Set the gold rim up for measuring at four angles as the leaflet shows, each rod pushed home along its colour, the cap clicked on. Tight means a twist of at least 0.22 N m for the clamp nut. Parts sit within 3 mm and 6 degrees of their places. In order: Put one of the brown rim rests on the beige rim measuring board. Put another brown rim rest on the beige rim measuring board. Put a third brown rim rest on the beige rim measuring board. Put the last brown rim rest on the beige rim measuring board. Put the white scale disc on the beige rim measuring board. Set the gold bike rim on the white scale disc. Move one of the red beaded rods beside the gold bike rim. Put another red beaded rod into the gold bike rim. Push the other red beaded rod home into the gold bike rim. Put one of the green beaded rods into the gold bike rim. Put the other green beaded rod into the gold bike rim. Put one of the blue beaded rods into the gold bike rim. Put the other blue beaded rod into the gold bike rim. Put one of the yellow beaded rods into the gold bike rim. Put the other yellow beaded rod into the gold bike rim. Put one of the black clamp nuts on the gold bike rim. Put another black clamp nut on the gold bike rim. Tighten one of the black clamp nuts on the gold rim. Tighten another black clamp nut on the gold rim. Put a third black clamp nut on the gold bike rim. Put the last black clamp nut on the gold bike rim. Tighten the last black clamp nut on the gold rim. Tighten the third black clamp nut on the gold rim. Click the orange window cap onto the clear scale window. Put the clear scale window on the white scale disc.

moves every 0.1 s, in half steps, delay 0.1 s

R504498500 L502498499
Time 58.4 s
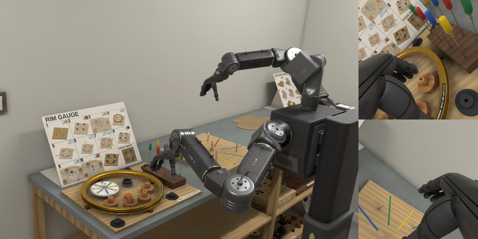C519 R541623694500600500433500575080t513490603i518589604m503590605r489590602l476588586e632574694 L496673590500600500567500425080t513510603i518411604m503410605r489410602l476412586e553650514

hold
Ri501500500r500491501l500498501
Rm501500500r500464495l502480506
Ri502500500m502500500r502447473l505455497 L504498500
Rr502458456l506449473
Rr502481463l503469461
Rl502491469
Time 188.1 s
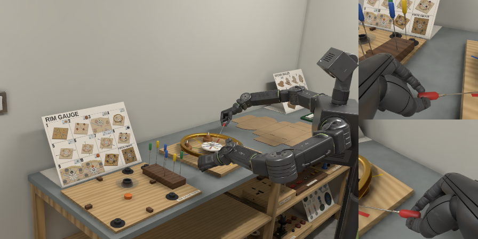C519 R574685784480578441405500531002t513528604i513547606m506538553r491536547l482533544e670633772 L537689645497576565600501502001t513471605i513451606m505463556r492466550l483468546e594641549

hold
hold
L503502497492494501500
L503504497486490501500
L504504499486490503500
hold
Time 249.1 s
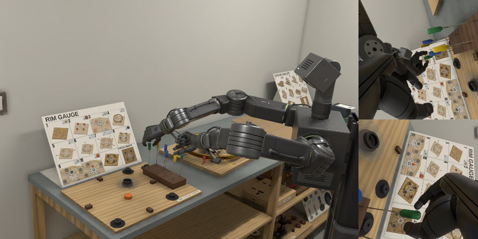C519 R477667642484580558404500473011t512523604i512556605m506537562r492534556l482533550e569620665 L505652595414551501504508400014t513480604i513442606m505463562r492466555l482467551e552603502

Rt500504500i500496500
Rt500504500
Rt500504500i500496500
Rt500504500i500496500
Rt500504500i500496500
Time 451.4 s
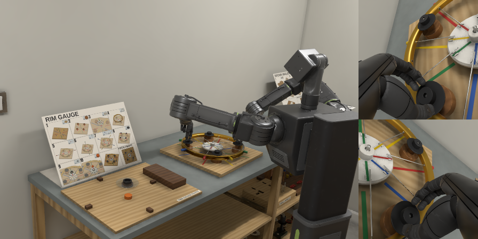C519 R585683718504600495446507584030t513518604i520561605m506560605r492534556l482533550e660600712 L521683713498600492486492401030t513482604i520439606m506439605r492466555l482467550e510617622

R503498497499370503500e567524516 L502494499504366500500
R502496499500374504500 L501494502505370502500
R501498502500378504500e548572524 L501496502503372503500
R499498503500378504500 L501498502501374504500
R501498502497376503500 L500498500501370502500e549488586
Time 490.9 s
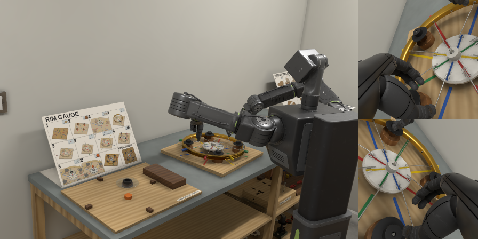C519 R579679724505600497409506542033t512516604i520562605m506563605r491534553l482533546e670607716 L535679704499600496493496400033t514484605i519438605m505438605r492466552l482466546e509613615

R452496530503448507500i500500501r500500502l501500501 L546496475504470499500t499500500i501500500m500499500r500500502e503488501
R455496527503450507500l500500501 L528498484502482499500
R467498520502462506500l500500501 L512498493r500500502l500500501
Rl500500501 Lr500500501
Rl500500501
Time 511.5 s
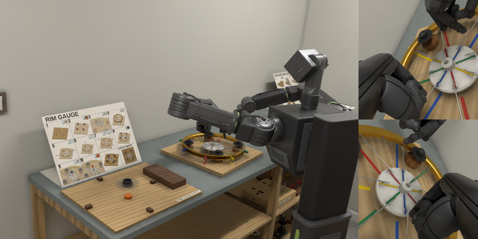C519 R569682720500600501400500507000t518538568i515541605m505536562r492534556l482531546e664614717 L541676701500600500511500401000t520461569i514457605m505463562r491466556l482468546e508613613

R503534481
hold
R502506495
R502500495
R501498493
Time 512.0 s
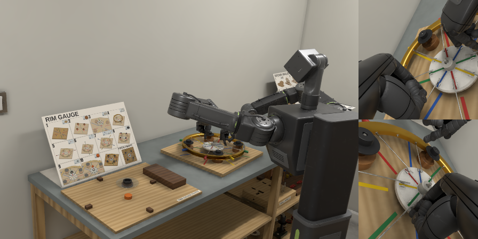C519 R569689715500600500400500507000t518538568i515541605m505536562r492534556l482531546e662615716 L541676701500600500511500401000t520461569i514457605m505463562r491466556l482468546e508613613

hold
R500498496
R500498496
hold
R503496497
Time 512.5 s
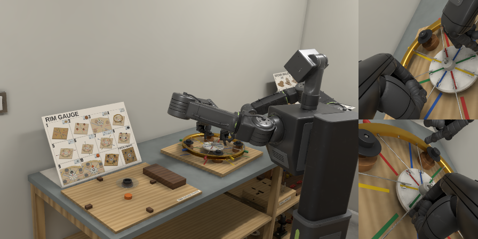C519 R569689714500600500400500507000t518538568i515541605m505536562r492534556l482531546e661615716 L541676701500600500511500401000t520461569i514457605m505463562r491466556l482468546e508613613

R504486500
R506472509
R503456533
R500448558
R496442577
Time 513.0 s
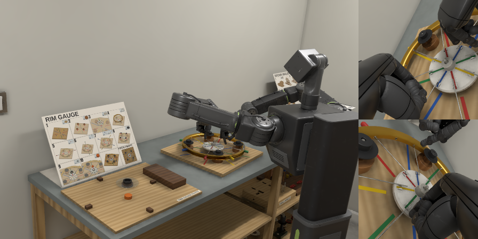C519 R569685715500600500400500507000t518538568i515541605m505536562r492534556l482531546e662614716 L541676701500600500511500401000t520461569i514457605m505463562r491466556l482468546e508613613

R496444581
R498456561
R501474534
hold
hold
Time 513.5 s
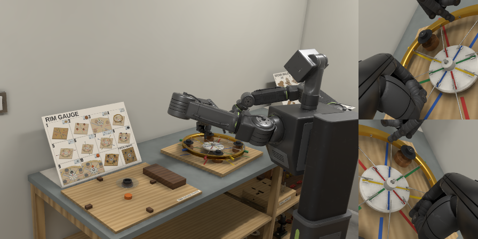C519 R569676729500600500400500507000t518538568i515541605m505536562r492534556l482531546e664616717 L541676701500600500511500401000t520461569i514457605m505463562r491466556l482468546e508613613

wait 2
Rt500500502i499503501m500500501
Rt499498514i499514503m500501510
Rt497483531i500531503m499511528l500501501
Rt496464533i505540499m499537539l501501502
Rt496456520i504533497m500548531l501501503
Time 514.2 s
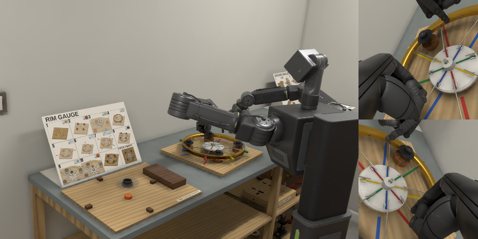C519 R568676729500600500400500507000t517535584i514554608m505538575r492534556l482531546e664616717 L541676701500600500511500401000t520461569i514457605m505463562r491466556l482468546e508613613

Ri505520496m501535513l501501503
Rt499484498i503510497m501522501l500501502
Rt500494498
Rt500497499
hold
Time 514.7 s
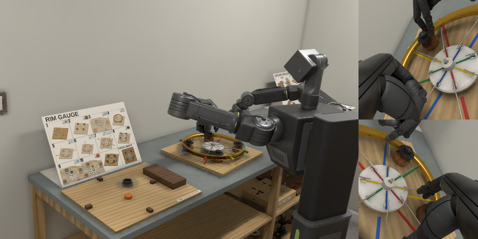C519 R568676729500600500400500507080t513491604i520586605m505588605r492534556l482533550e664616717 L541676701500600500511500401000t520461569i514457605m505463562r491466556l482468546e508613613

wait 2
Lt500500501i500498501m500500501
Lt499502513i500487503m499500509
Lt497516530i501472502m499492526l500500501
Lt495536533i502463499m499468539
Lt494544520i504468496m501455532l501500501
Li504479496m501458515l501499503
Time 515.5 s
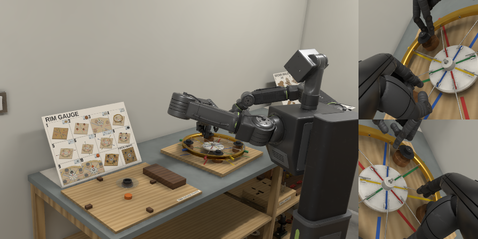C519 R568676729500600500400500507080t513489603i520586605m505590605r492534556l482533550e664616717 L541676701500600500511500401020t517476599i515432608m504454591r491466556l482468547e508613613

Lt498517498i504489497m501475502
Lt499507498m500489499
hold
Ll500500501
hold
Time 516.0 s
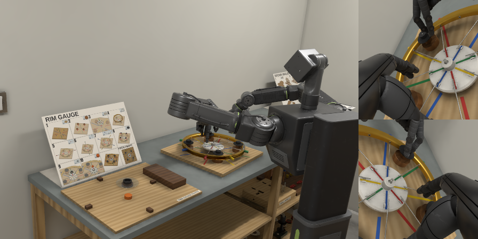C519 R568676729500600500400500507080t513489603i520587605m505590605r492534556l482533550e664616717 L541676701500600500511500401080t512510603i520411604m505411605r491466556l482468550e508613613

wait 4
R494496507500512500500t500509501i500497500m500496500 Lt500491501i500504501m500504500
R486492514500524500500t500515501i500491500m500490500e477480492 Lt500485501i500509501m500510500
R478488522500532500500t500515501i500490500m500488500e467472487 Lt500484501i500512501m500512500
R477486522500536500500t500506500i500493499m500488500 Lt500487500i500509499m500512500
R475486523500538500500t500503500i500496499m500493500 Lt500494500i500509499m500512500
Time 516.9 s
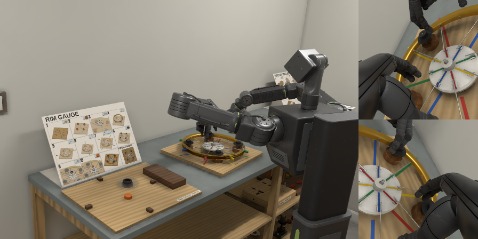C519 R566675731500600500402500518061t513504604i520577606m505579605r492534556l482533550e661613716 L541676701500600500511500401060t513495604i520423606m505422605r491466556l482468550e508613613

R478486522503536501500t500508500i500499500m500498500r500500499 Li500499500m500501500
R485490517503526501500t500504500i500499500m500498500 Lt500492500i500502500m500503500r500500499l500500499
Ri500498500 Lt500498500i500503500m500503500l501500500
Rt500506500i500494500m500495500r500500499l500500499 Lm500505500
R502498499500502500500t500499500i500497500m500497500r499500500l500500501 L504498499i500505500
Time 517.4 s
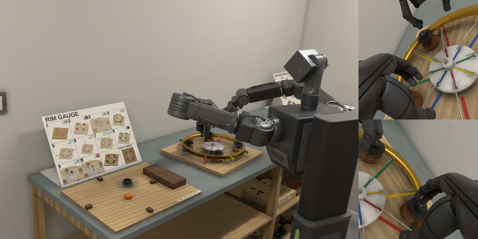C519 R562673735500600500407500536051t513509604i519573605m505573605r492534555l482533550e656609714 L541676701500600500511500401045t512487604i520428605m505430605r491466555l482468550e508613613

Rl500500501 Lt500495500i500502500
Rr500500501 Lt500501500i500502500
Lt500501500
B499503506
B498509517
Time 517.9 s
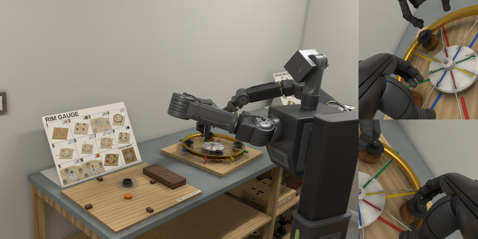C519 R562673735500600500407500537050t513508604i519571605m505571605r492534556l482533550e655609714 L541676701500600500511500401043t512488604i520432605m505432605r491466555l482468550e508613613

B497516531
B495522543
B494527554
B492532563
B491536571
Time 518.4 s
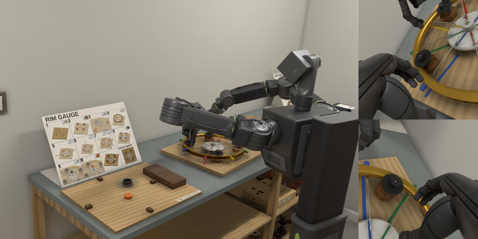C519 R537673717500600500403500524050t513508604i519571605m505571605r492534556l482533550e636609709 L521676680500600500525500403044t512488604i520432605m505432605r491466555l482468550e501613593

B490539577
B489541581
B489541583
B489541582
B490539579
